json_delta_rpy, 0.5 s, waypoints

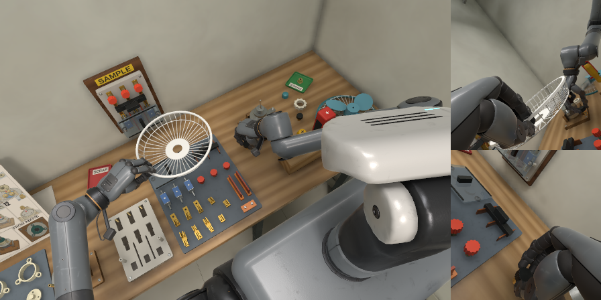R 494 -116 83, 0 0 -100, 96 27 0, 16, tips 17 31 123, 25 64 124, 6 63 124, -14 43 56. L 490 209 230, 24 -64 -73, -25 68 -69, 0, tips 17 -42 123, 24 -54 124, 6 -51 124, -14 -43 57. Base. Camera 58 140 928, 47 -18 -87, -50 -86 -9

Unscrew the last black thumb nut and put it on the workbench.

{"right": {"position": {"x": -17.6, "y": 11.9, "z": -30.8}, "rotation": {"roll": -0.1, "pitch": -0.4, "yaw": -14.2}, "grip": 0.01, "thumb": {"thumb_x": 1.6, "thumb_y": 12.2, "thumb_z": -3.8}, "index": {"index_x": -1.0, "index_y": -6.5, "index_z": -1.8}, "middle": {"middle_x": 0.0, "middle_y": -6.7, "middle_z": -2.7}, "ring": {"ring_x": 0.1, "ring_y": 0.0, "ring_z": -0.1}}, "left": {"position": {"x": -0.1, "y": 0.1, "z": 0.3}, "rotation": {"roll": -0.2, "pitch": -0.1, "yaw": 0.0}, "grip": 0.01, "thumb": {"thumb_x": 9.4, "thumb_y": -46.0, "thumb_z": -32.0}, "index": {"index_x": -3.0, "index_y": 31.8, "index_z": -21.8}, "middle": {"middle_x": 0.0, "middle_y": 27.1, "middle_z": -21.0}, "ring": {"ring_x": 0.1, "ring_y": -0.1, "ring_z": 0.0}}}
